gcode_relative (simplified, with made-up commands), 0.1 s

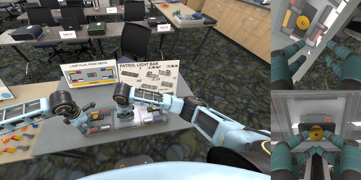R 381 9 966, 0 0 -100, 0 -100 0, 23, tips 19 -19 131, 19 20 131, -19 6 127, -19 -6 126. L 343 220 1000, 0 0 -100, -85 -53 0, 43, tips 19 30 131, 19 -30 131, -19 -30 131, -19 29 131. Base. Camera 127 -11 1531, 60 -9 -79, -15 -99 0

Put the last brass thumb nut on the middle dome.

T1 G91 G1 X0.4 Y-2.0 Z-0.5 A0.0 B0.0 C5.7 S22.1
T1 M100 (thumb) 0.0 -4.5 1.0
T1 M100 (index) 0.0 7.2 2.0
T1 M100 (middle) 0.0 2.6 1.0
T1 M100 (ring) 0.0 -2.6 1.0
T2 G91 G1 X0.0 Y0.0 Z0.0 A0.0 B0.0 C0.0 S43.7
